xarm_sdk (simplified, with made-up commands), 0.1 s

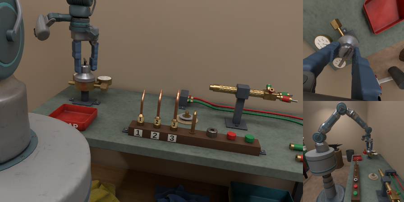R 614 -140 127, 1 0 -100, -37 93 0, 37. Camera -398 -164 404, 91 -22 -36, -20 -98 9
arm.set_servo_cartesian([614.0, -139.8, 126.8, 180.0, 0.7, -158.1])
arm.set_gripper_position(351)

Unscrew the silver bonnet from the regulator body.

arm.set_servo_cartesian([613.0, -140.5, 127.3, 180.4, 0.5, -155.6])
arm.set_gripper_position(256)
